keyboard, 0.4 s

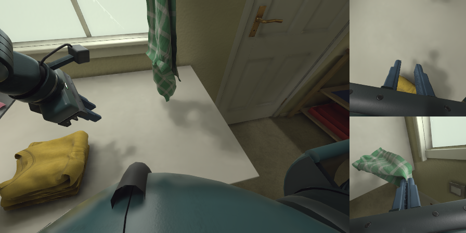R -11 -60 410, -12 82 55, -19 -57 80, 2. L -216 254 241, 8 91 40, 56 29 -78, 28. Base. Head -14 48. Camera 1224, 0 75 66, 100 0 0

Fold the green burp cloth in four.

R> x2
